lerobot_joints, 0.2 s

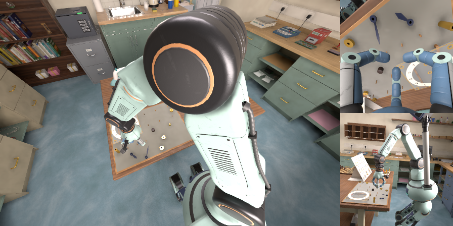R joints -36 19 116 -11 37 15, 326 251 91, 0 -1 -100, 87 49 0, 28, tips 0 -22 133, 19 11 133, -19 11 132. Torso joints 222. Base. Head -24 55. Camera 41 181 679, 52 -23 -82, -41 -91 0
{"j1.pos": -36.2, "j2.pos": 19.5, "j3.pos": 116.5, "j4.pos": -10.8, "j5.pos": 36.7, "j6.pos": 15.2, "grip.pos": 19, "thumb_x.pos": 0.0, "thumb_y.pos": -21.8, "thumb_z.pos": 132.6, "index_x.pos": 19.1, "index_y.pos": 10.9, "index_z.pos": 132.5, "middle_x.pos": -18.8, "middle_y.pos": 10.7, "middle_z.pos": 132.4, "t1.pos": 222.4, "forward.pos": 0.0, "left.pos": 0.0, "turn_left.pos": 0.0, "pan.pos": -24.1, "tilt.pos": 55.0}

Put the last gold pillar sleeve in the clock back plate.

{"j1.pos": -41.7, "j2.pos": 25.4, "j3.pos": 108.0, "j4.pos": -10.7, "j5.pos": 39.4, "j6.pos": 20.1, "grip.pos": 20, "thumb_x.pos": 0.0, "thumb_y.pos": -21.9, "thumb_z.pos": 132.6, "index_x.pos": 19.2, "index_y.pos": 10.9, "index_z.pos": 132.4, "middle_x.pos": -18.4, "middle_y.pos": 11.3, "middle_z.pos": 132.3, "t1.pos": 222.4, "forward.pos": 0.1, "left.pos": 0.0, "turn_left.pos": 0.0, "pan.pos": -23.9, "tilt.pos": 54.9}
